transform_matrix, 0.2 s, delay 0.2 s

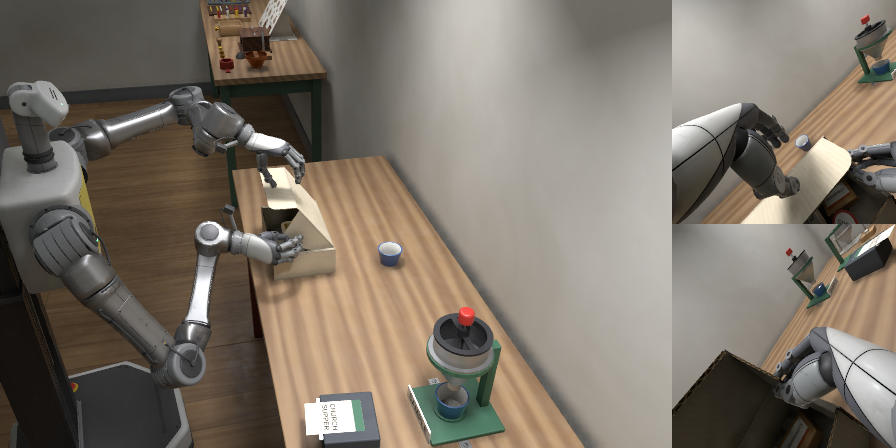R 630 -164 927, 94 28 -18, 27 -96 -9, 1, tips 17 40 134, 26 56 136, 6 58 136, -11 57 131. L 631 -78 1067, 27 -14 -95, -84 45 -31, 55, tips 13 -16 134, 25 -87 136, 7 -87 135, -12 -88 132. Base. Camera 220 -1410 1832, 33 77 -55, 92 -38 1
right matrix: 0.199 0.269 0.942 0.630 -0.040 -0.958 0.283 -0.164 0.979 -0.094 -0.180 0.927; gripper: 0.001; thumb: 0.017 0.040 0.134; index: 0.026 0.056 0.136; middle: 0.006 0.058 0.136; ring: -0.011 0.057 0.131
left matrix: -0.468 -0.840 0.274 0.631 -0.884 0.446 -0.143 -0.078 -0.002 -0.309 -0.951 1.067; gripper: 0.055; thumb: 0.013 -0.016 0.134; index: 0.025 -0.087 0.136; middle: 0.007 -0.087 0.135; ring: -0.012 -0.088 0.132
base: 0.000 0.000 0.000

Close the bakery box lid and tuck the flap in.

right matrix: 0.204 0.277 0.939 0.631 -0.038 -0.956 0.291 -0.163 0.978 -0.096 -0.185 0.926; thumb: 0.014 0.052 0.130; index: 0.024 0.049 0.133; middle: 0.006 0.050 0.131
left matrix: -0.347 -0.897 0.272 0.629 -0.938 0.333 -0.098 -0.076 -0.002 -0.290 -0.957 1.038; thumb: 0.012 -0.015 0.134; middle: 0.007 -0.086 0.135
